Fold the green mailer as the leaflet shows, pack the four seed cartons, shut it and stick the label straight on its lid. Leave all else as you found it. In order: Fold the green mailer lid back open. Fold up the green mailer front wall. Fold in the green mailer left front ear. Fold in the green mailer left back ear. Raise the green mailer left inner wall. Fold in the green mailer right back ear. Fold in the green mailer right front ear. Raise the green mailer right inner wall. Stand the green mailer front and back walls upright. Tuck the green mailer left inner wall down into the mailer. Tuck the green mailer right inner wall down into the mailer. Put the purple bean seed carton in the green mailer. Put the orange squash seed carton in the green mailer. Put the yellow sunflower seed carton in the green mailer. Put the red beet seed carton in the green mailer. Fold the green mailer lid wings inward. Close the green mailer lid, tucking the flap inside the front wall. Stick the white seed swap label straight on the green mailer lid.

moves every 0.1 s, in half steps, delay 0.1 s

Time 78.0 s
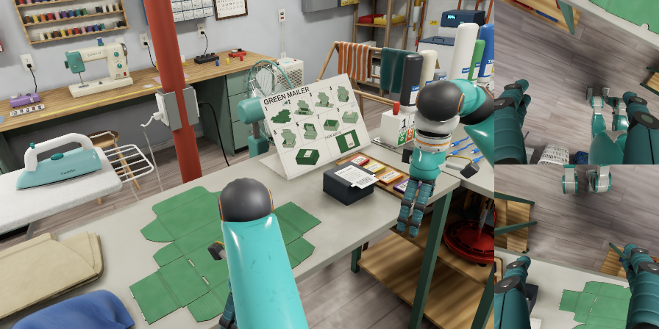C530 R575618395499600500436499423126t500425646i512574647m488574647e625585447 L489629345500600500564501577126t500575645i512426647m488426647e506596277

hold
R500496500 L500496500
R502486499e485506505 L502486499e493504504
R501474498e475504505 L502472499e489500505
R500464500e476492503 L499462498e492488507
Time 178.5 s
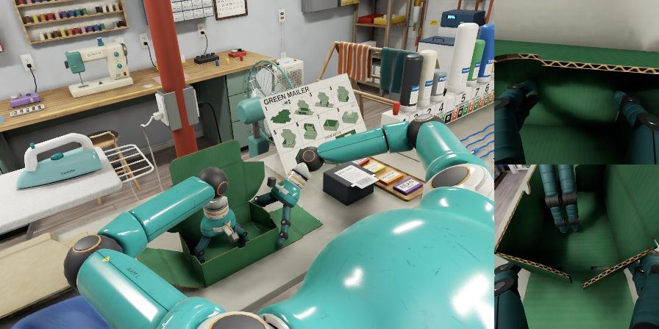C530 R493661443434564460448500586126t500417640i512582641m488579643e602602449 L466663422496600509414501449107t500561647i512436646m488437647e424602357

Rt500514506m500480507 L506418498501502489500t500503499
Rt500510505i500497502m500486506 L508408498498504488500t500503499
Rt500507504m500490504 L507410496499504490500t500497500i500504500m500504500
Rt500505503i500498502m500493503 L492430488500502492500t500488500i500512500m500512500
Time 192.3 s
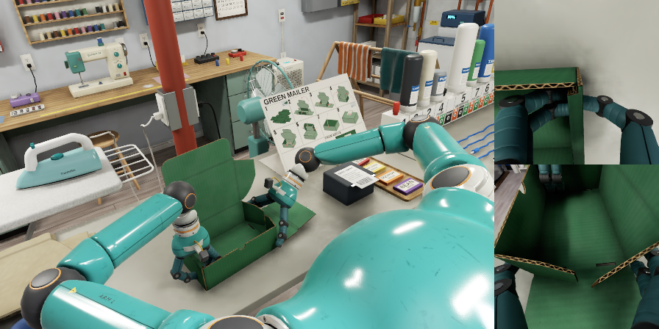C530 R491662443435564459447500585126t500415639i512591636m488583641e600603450 L452665404502600495413500451005t500511629i512488630m488491629e414604342

R527484513502494499500t500507503m500488504
R550472529506494498500t500498499i500495503m500492503 Li500512492
R547468524515492494500t500506502i500486508m500493503
R526472503523490487500t500516505i500479511m500488504
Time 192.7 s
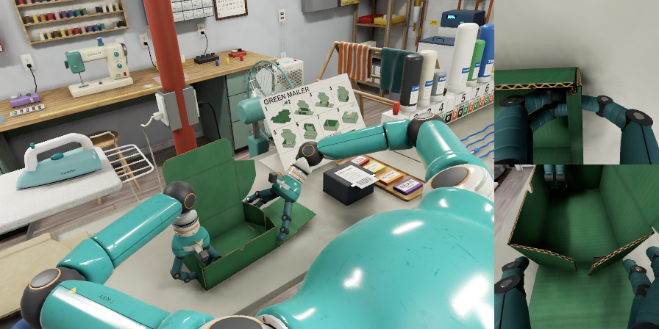C530 R497658446437566459445499583126t500423644i512594634m488573646e603601449 L452665404502600495413500451005t500511629i512489630m488490629e414604342

R513472494528488483500t500528507i500475510m500480505e498450501 L500502500499500498500
R511472495530488483500t500497500i500498502m500497499e492448500
R513472494530488483500t500494497i500497502
R513472494530488483500t500491497i500494502m500506498 L500502500
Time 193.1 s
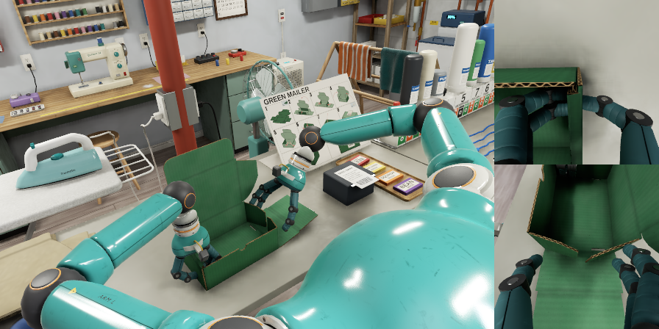C530 R501653446448579468437489577108t500440650i512571646m488559650e604591449 L452665404503600495413500451004t500511628i512489630m488490629e414604342

R515474494530490483500t500507502i500480504m500491501
R513474494530490483500t500497499i500496501m500502500
R513474494530488483500t500503500i500499500m500499500
R513474494530488483500t500497497i500506498m500506498
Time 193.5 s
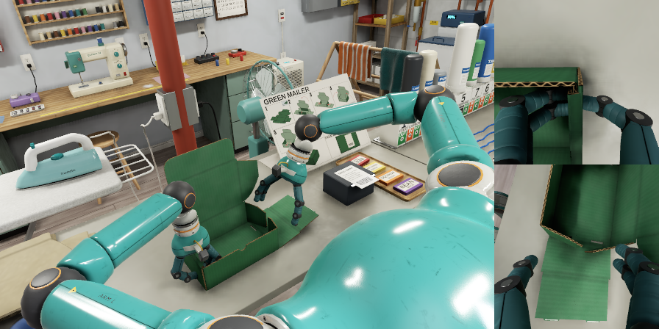C530 R505647445460591485429481568109t500435648i512561648m488561648e602583448 L452665404503600495413500451004t500511628i512489630m488490629e414604342

R513472494530488483500
R512474492529488485500i500502499
R510476493527488486500
R504480493523484485500m500501500
